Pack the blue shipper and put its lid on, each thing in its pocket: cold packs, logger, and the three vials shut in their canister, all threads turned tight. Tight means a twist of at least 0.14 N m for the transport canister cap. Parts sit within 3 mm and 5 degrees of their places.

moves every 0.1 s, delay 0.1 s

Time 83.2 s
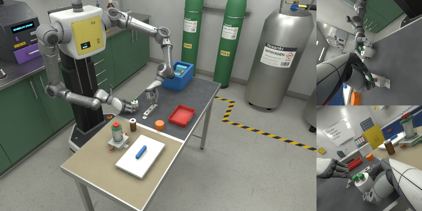C537 R460726545582542539543500410041t514520634i526577636m507577636r489547560e323708567 L493722549517588455593500536002t516464634i517438635m507453579r489457570e508643657

Rt502538488 L499469500500503499500t501486496m500500497r500500497
Rt502538488 L499465500500514499500t501486496m500500497r500500497
Rt502538488m499482494 L497469499500526500500t501486496m500500497r500500497
Rt502538488 L495474498501533501500t501486496m500500497r500499497
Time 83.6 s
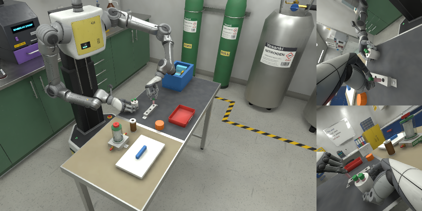C537 R460726545582542539543500410041t514520634i526577636m507577636r489547560e323708567 L493710549512587453597499524001t516463634i517438636m507452575r489457566e510637655

Rt502538488 L492478497501535501500t501486496m500500497r500499497
Rt502538488 L490483497501536500500t501487496m500500497r500499497
Rt502538488 L488486496501536500500t501487496m500500497r500499497
Rt502538488 L487487495501535500500t501487496m500500497
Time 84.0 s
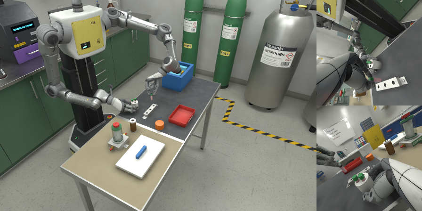C537 R460726545582542539543500410041t514520634i526577636m506577636r489547560e323708567 L489702549488587453597500474002t516463634i517438636m507452571r489455562e510634641

Rt501538488 L487488495501535500500t501487496m500499497r500499498
Rt501538488 L486491495501535500500t501487496r500499499
Rt501538488 L485492495501536500500t501487496
Rt501538488 L485493494501535500500t501487496r500499500
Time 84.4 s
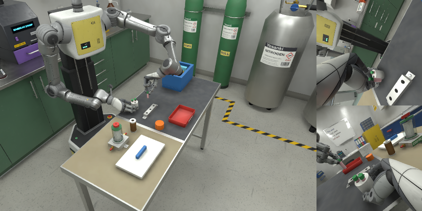C537 R460726545582542539543500410041t514520634i526577636m506577636r489547560e323708567 L483698547466587464572500431002t516463634i517438636m507451568r489454560e506631623

Rt501538488 L485494494501535499500t501487496
Rt501538488 L484495494501536499500t501487496
Rt501538488 L483496494501536499500t501487496
Rt501538488 L483497494501535499500t501487496e476483457
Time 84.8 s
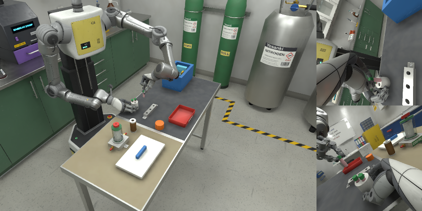C537 R460726545582542539543500410041t514520634i526577636m506577636r489547560e323708567 L477696546453587485530500404002t516463634i517438636m507451568r489453560e499627605

Rt501538488 L483498494501535499500t501487496e474475458
Rt501538488 L484499494501535499500t501487496e471471458
Rt501538488 L485499495501535499500t501487496e470473462
Rt501538488 L485500495500535499500t501487496e470475466
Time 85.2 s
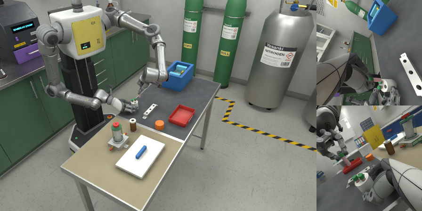C537 R460726545582542539543500410041t514520634i526577636m506577636r489547560e323708567 L470696544453587510480501402002t516463634i517438636m507451568r489453560e488616589

Rt501538488 L485502496500535500500t501487496e471480471
Rt501538488 L486503497500535500500t501487496
Rt501538488 L488505497500534499500t501486496
Rt501538488 L491506498500531499500t501486496
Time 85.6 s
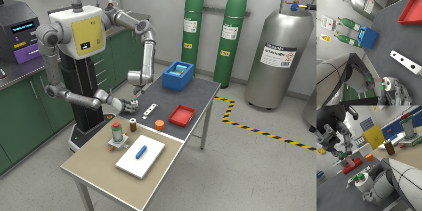C537 R460726545582542539543500410041t514520634i526577636m506577636r489547560e323708567 L465697543463587532435500424002t516463634i517438636m507451568r489453560e478609579

Rt501538488 L493509499500525499500t501487496
Rt501538488 L496515500499515499500t501487495
Rt501538488 L499519501t501487495
Rt501538488 L500513501t501487496
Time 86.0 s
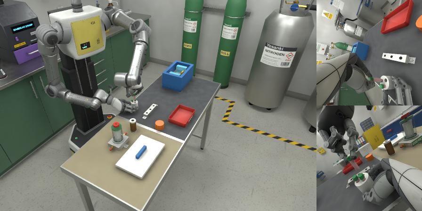C537 R460726545582542539543500410041t514520634i526577636m506577636r489547560e323708567 L463703542476588541415501447002t516463634i517438636m507451568r489453560e474610575

Rt501538488 Lt501487496
Rt501538488 Lt501487496
Rt501538488 Lt501486496
Rt501538488 Lt501486496
